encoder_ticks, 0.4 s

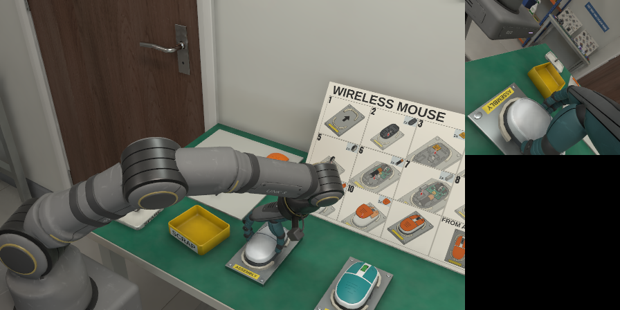R joints 69 50 36 76 3 85 -129, 393 -242 40, 2 2 -100, -1 100 2, 53, tips 12 8 104, 17 74 105, 3 74 105. Torso joints 471. Base. Camera -257 -627 756, 68 48 -55, 56 -83 -2
2830,2620,2460,2912,2077,3014,576,53,12,8,104,17,74,105,3,74,105,471,0,0,2048

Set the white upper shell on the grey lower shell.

2830,2620,2460,2912,2077,3014,576,56,12,6,104,17,75,105,4,75,105,471,0,0,2048
